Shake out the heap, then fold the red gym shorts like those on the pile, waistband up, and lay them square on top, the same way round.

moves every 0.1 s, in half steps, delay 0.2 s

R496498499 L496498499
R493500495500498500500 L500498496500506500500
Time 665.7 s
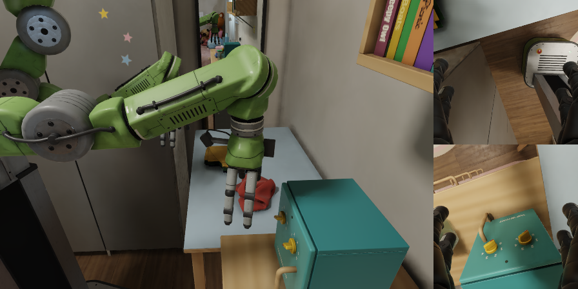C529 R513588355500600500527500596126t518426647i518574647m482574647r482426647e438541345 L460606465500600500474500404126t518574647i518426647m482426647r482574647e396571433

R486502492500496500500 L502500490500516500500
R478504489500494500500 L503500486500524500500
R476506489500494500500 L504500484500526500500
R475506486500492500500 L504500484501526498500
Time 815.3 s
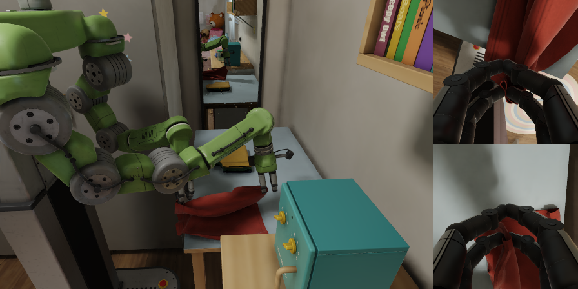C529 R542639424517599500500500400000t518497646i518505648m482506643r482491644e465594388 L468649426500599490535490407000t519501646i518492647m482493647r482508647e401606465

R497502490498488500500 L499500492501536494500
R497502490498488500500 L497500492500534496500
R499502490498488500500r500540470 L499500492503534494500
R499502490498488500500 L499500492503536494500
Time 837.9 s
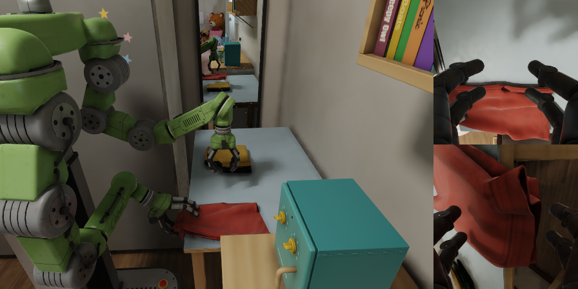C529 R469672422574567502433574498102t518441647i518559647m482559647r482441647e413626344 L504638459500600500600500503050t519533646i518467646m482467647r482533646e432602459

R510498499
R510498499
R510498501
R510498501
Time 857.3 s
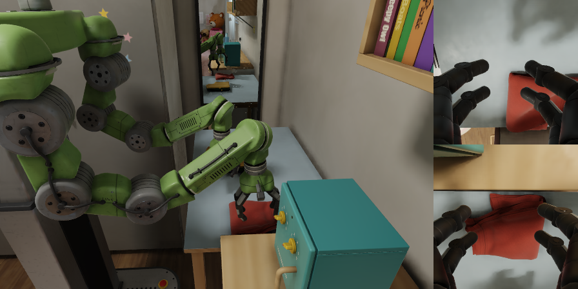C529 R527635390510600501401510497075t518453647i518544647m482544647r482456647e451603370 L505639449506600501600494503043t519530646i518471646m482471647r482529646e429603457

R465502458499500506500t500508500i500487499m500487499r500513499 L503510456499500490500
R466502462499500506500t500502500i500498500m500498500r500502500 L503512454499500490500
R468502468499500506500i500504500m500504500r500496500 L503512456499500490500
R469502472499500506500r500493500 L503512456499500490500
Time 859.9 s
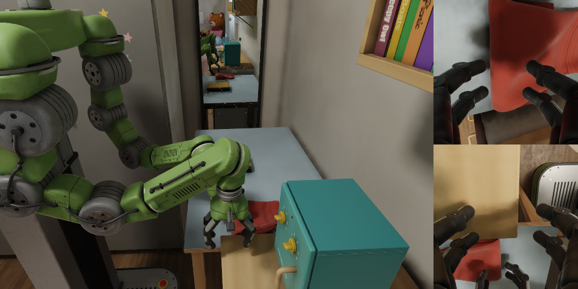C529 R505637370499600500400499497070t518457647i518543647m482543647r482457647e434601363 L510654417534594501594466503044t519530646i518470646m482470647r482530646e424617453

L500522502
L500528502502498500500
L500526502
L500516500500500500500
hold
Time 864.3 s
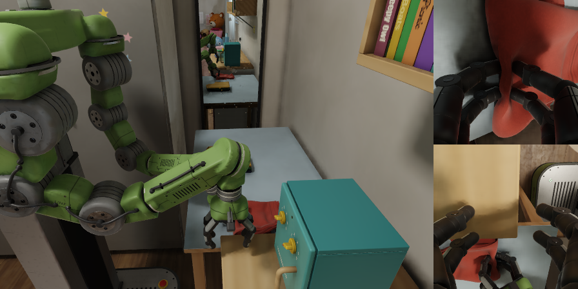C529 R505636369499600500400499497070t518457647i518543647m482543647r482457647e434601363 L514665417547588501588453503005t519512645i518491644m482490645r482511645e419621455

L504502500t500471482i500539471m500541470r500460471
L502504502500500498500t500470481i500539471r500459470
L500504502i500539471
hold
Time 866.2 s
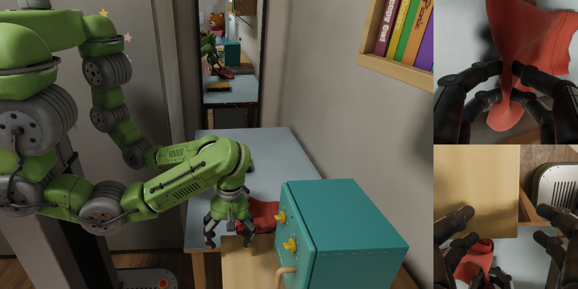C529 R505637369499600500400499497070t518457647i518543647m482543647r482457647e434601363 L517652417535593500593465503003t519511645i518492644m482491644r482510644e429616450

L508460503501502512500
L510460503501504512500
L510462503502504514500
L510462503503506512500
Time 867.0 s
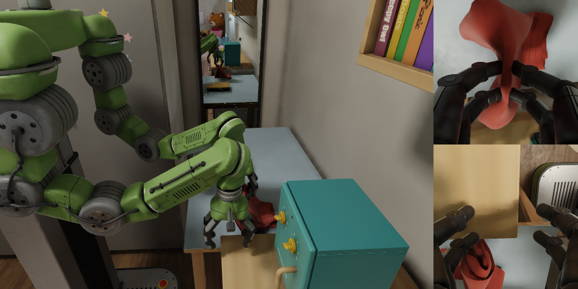C529 R505637369499600500400499497070t518457647i518543647m482543647r482457647e434601363 L521637418518598500598482497003t519511644i518492644m482491645r482509644e444604446

L504480502
L500492502
hold
hold
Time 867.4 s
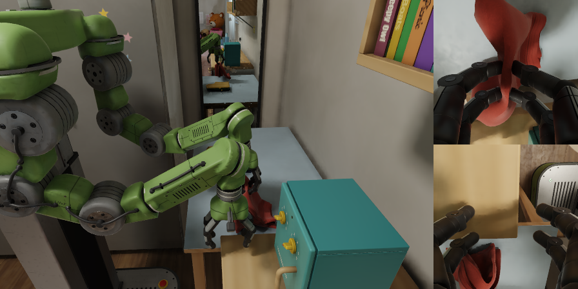C529 R505637369499600500400499497070t518457647i518543647m482543647r482457647e434601363 L522634418514599500599486494003t519510644i518492644m482491645r482509644e447600445

hold
hold
hold
hold
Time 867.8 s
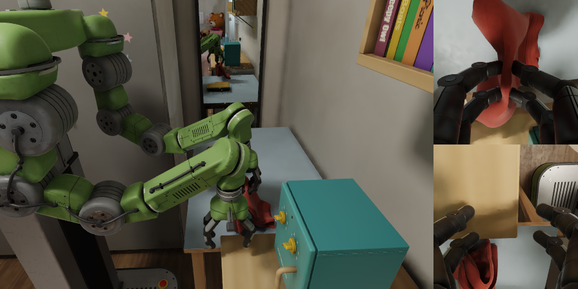C529 R505636369499600500400499497070t518457647i518543647m482543647r482457647e434601363 L522634418514599500599486494003t519510644i518492644m482491645r482509644e447600445

hold
hold
hold
hold
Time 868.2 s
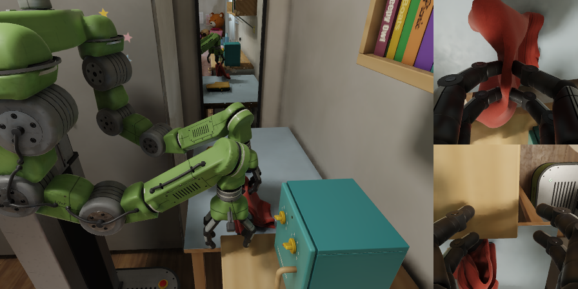C529 R505637369499600500400499497070t518457647i518543647m482543647r482457647e434601363 L522634418514599500599486494003t519510644i518492644m482491645r482509644e447600445

hold
hold
hold
hold
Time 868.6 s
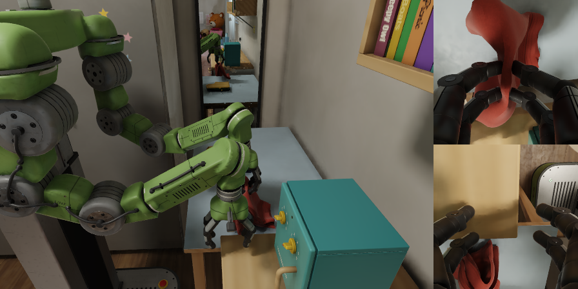C529 R505637369499600500400499497070t518457647i518543647m482543647r482457647e434601363 L522634418514599500599486494003t519510644i518492644m482491645r482509644e447600445

hold
hold
hold
hold
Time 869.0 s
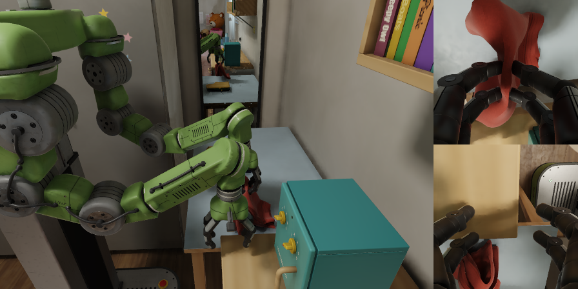C529 R505637369499600500400499497070t518457647i518543647m482543647r482457647e434601363 L522634418514599500599486494003t519510644i518492644m482491645r482509644e447600445

hold
hold
hold
hold
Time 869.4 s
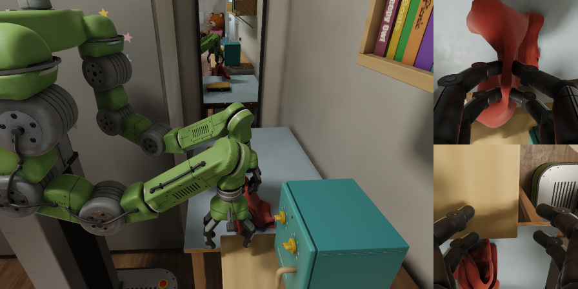C529 R505637369499600500400499497070t518457647i518543647m482543647r482457647e434601363 L522634418514599500599486494003t519510644i518492644m482491645r482509644e447600445

hold
hold
hold
hold
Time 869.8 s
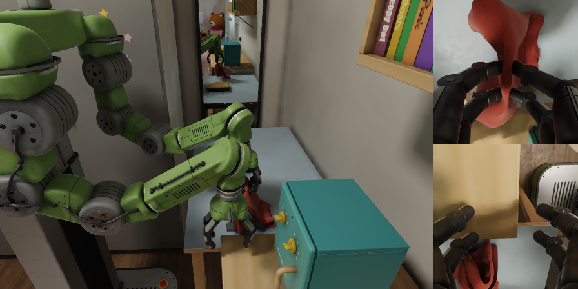C529 R505637369499600500400499497070t518457647i518543647m482543647r482457647e434601363 L522634418514599500599486494003t519510644i518492644m482491645r482509644e447600445

hold
hold
hold
hold
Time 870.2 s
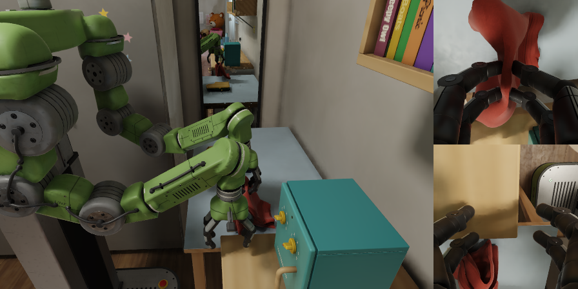C529 R505637369499600500400499497070t518457647i518543647m482543647r482457647e434601363 L522634418514599500599486494003t519510644i518492644m482491645r482509644e447600445

hold
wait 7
R498496500 L498494500
R498484500e502486500 L498484500e502484498
R498468502e502468500 L498466502e502468500
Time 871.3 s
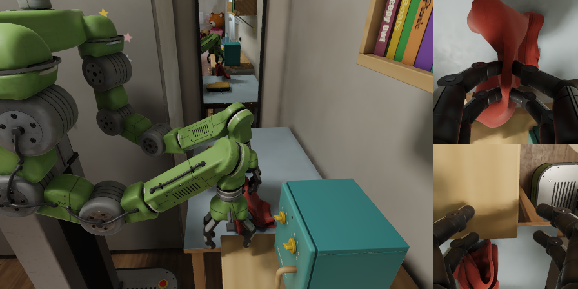C529 R505636369499600500400499497070t518457647i518543647m482543647r482457647e434601363 L522633418514599500599486494003t519510644i518492644m482491645r482509644e447600445

R498450502e502454500 L498452502e502454500
R498442502e502446500 L498444502e504448498
R498442500e502446500 L498444500e504446498
R498450500e502450500 L498448502e502450498
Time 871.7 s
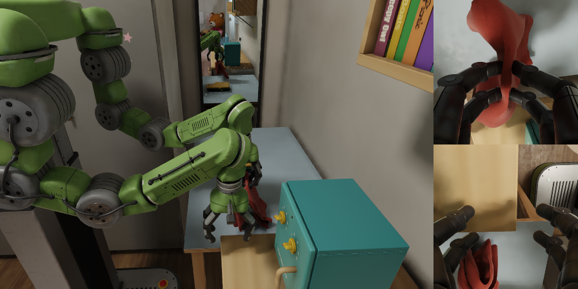C529 R505627370499600500400499497070t518457647i518543647m482543647r482457647e434592363 L522625418514599500599486494003t519510644i518492644m482491645r482509644e447592445

R498454500e502454500 L498452502e502452500
R498458500e502460500 L498458502e500456500
R498470502e502470500 L498470500e498464500
Le498482500
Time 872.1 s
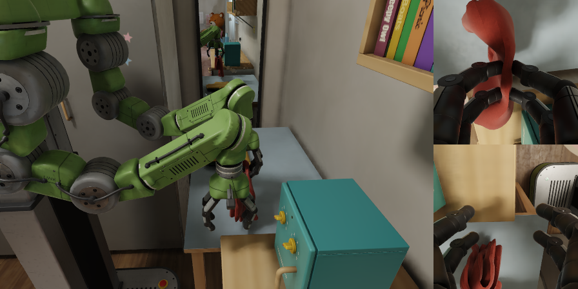C529 R505618369499600500400499497070t518457647i518543647m482543647r482457647e434582363 L523615418514599500599486494003t519511644i518492644m482491645r482509644e447582445

hold
hold
R498498500
hold
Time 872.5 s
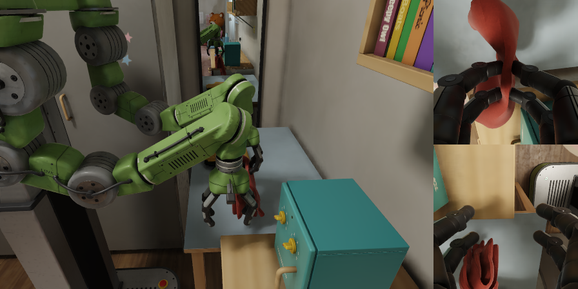C529 R505617370499600500400499497070t518457647i518543647m482543647r482457647e434581363 L522614418514599500599486494003t519510644i518492644m482491645r482509644e447580445

hold
hold
hold
hold
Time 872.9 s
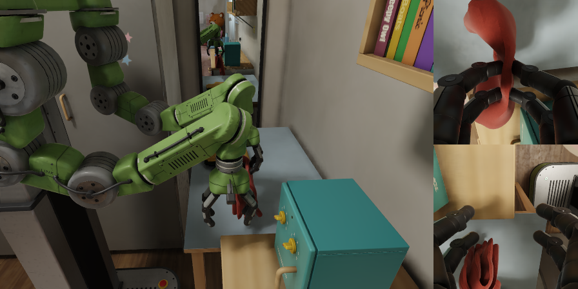C529 R505617369499600500400499497070t518457647i518543647m482543647r482457647e434581363 L522614418514599500599486494003t519510644i518492644m482491645r482509644e447580445

hold
hold
hold
hold
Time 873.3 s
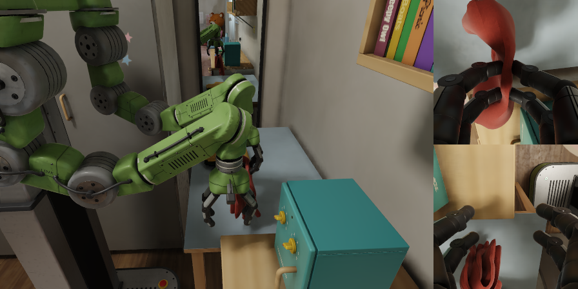C529 R505617369499600500400499497070t518457647i518543647m482543647r482457647e434581363 L522614418514599500599486494003t519510644i518492644m482491645r482509644e447580445

B500507500
B500521500
B500536500
B500548500
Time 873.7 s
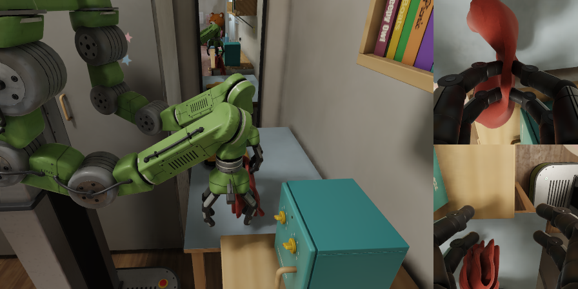C529 R505617371499600501400499497070t518457647i518543647m482543647r482457647e434581366 L522613420514599501599486494003t519511644i518492644m482491645r482509644e447580448

B500553500
B500553500
B500546500
B500534500
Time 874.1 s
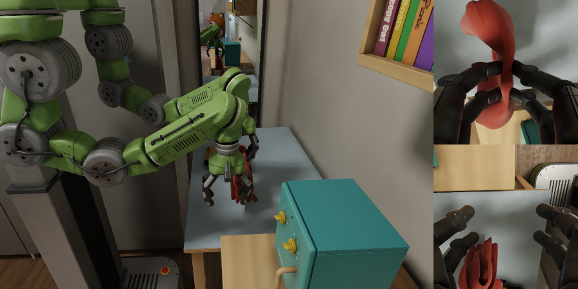C529 R505616395499600499400499497070t518457647i518543647m482543647r482457647e433581386 L522614443514599499599486494003t519510644i518492644m482491645r482509644e446580469

B500518500
hold
hold
hold
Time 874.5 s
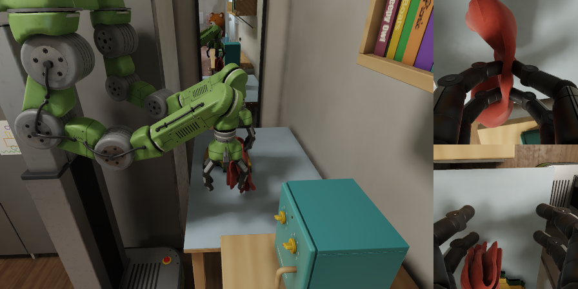C529 R504616403499600500400499497070t518457647i518543647m482543647r482457647e433581396 L521614452514599500599486494003t519510644i518492644m482491645r482509644e446580478

hold
hold
hold
hold
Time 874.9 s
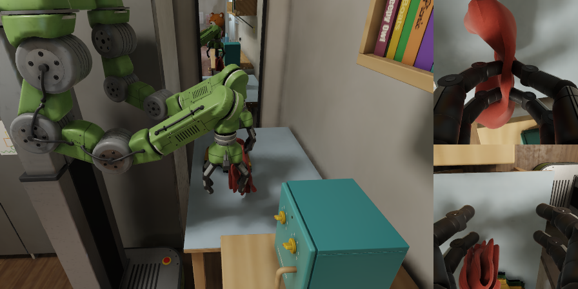C529 R504617402499600500400499497070t518457647i518543647m482543647r482457647e433581395 L521613450514599500599486494003t519510644i518492644m482491645r482509644e446580478

hold
hold
hold
hold
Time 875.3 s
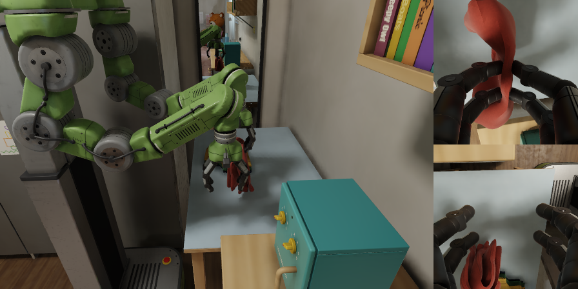C529 R504617402499600500400499497070t518457647i518543647m482543647r482457647e433581395 L521614451514599500599486494003t519510644i518492644m482491645r482509644e446580478

hold
hold
hold
hold
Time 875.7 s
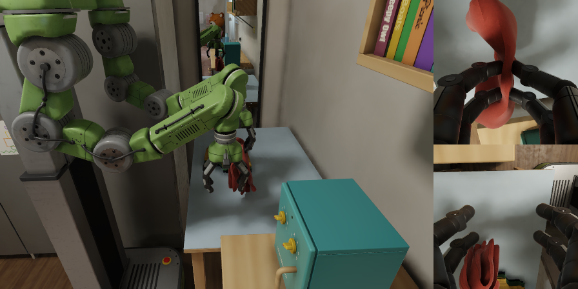C529 R504617402499600500400499497070t518457647i518543647m482543647r482457647e433581395 L521613451514599500599486494003t519510644i518492644m482491645r482509644e446580478

hold
hold
hold
hold
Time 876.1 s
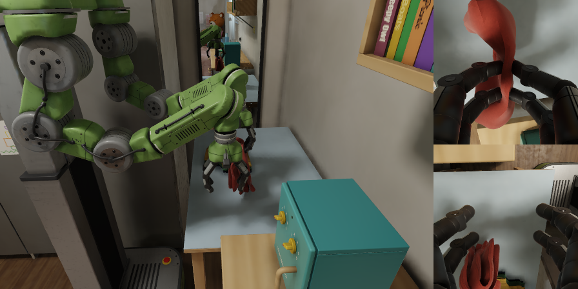C529 R504617402499600500400499497070t518457647i518543647m482543647r482457647e433581395 L521613451514599500599486494003t519510644i518492644m482491645r482509644e446580478

hold
hold
hold
hold
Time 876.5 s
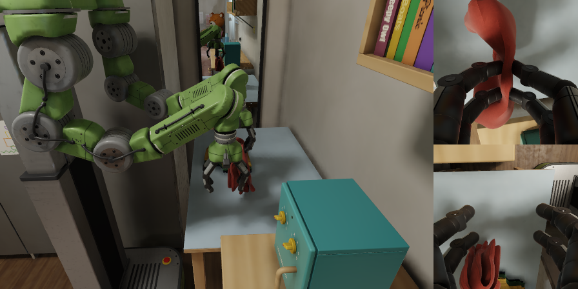C529 R504617402499600500400499497070t518457647i518543647m482543647r482457647e433581395 L521613451514599500599486494003t519510644i518492644m482491645r482509644e446580478

hold
hold
L498498502500502500500
L495498505500508502500
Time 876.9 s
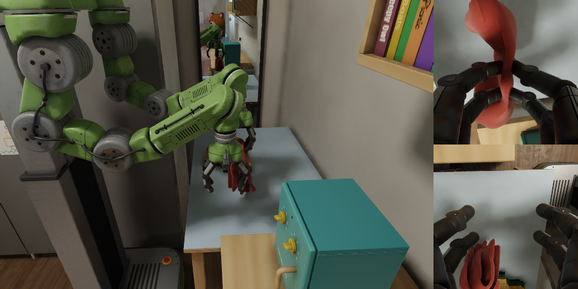C529 R504617402499600500400499497070t518457647i518543647m482543647r482457647e433581395 L521613451514599500599486494003t519510644i518492644m482491645r482509644e446580478

L495496509500514502500
L494496513500520502500
L494496515500522504500
L494496515500524504500
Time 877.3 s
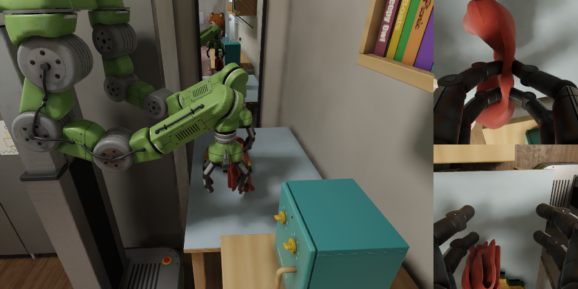C529 R504617402499600500400499497070t518457647i518543647m482543647r482457647e433581395 L521613453513599499598487486003t519510644i518492644m482491645r482509644e446579479

L494496515500526504500
L492496515500526502500
L492496517500528502500
L492494517498528502500
